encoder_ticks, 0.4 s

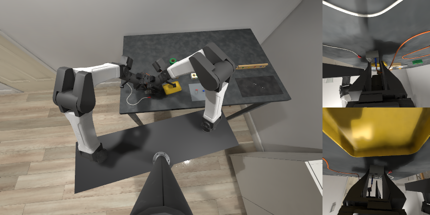R joints 27 25 119 7 58 -44, 397 -57 817, 13 66 -74, -98 19 0, 34. L joints 29 37 93 31 46 -65, 417 -5 841, -14 -72 -68, 98 -20 1, 28. Camera 8 -14 1480, 35 -9 -93, -25 -97 0
2353,2330,3403,2126,2704,1551,34,2383,2471,3104,2404,2569,1310,28

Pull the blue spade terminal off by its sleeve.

2353,2330,3403,2126,2705,1551,24,2383,2471,3109,2397,2569,1313,0
